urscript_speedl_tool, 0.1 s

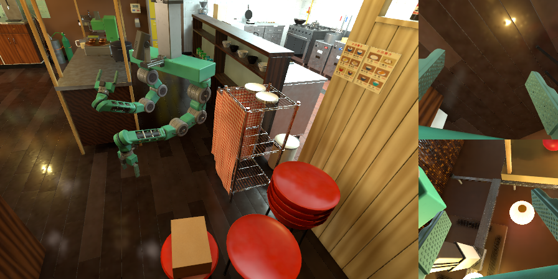R -659 521 1420, 7 -61 79, -100 0 9, 104. L -423 934 903, 0 100 0, 84 0 -54, 104. Base. Camera 1605, 3 60 80, 100 -6 0

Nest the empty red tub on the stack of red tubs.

speedl(in_tool([0.015, 0.000, -0.011, 0.00, 0.00, 0.00]), a=5) # right
rq_move(0) # right
speedl(in_tool([0.002, 0.001, 0.020, 0.00, 0.00, 0.00]), a=5) # left
rq_move(0) # left
set_base([0.000, 0.000, 0.00])
